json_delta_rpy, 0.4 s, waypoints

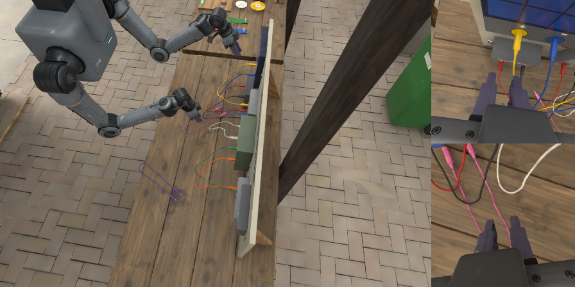R 473 -36 110, 29 14 -95, 47 -88 2, 22. L 633 260 311, 50 0 -87, 0 -100 0, 21. Base. Camera 681 -776 1242, -7 47 -88, 99 15 0

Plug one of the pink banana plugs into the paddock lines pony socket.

{"right": {"position": {"x": -40.2, "y": -22.4, "z": -36.0}, "rotation": {"roll": -0.7, "pitch": 3.6, "yaw": 9.0}}, "left": {"position": {"x": 0.1, "y": 0.0, "z": 0.1}}}
